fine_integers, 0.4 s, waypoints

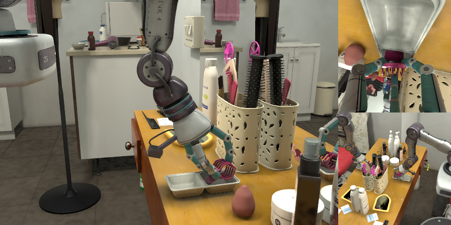R 462 -95 44, 50 -12 -86, 36 93 8, 37, tips 0 -26 122, 20 11 122, -24 14 123. Camera 263 -688 326, 17 95 -26, 98 -18 -1
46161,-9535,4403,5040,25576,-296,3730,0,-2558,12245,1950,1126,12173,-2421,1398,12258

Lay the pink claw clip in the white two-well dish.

46178,-9568,4140,5052,25574,-312,2276,0,-1856,12039,1350,926,12073,-1320,397,11854
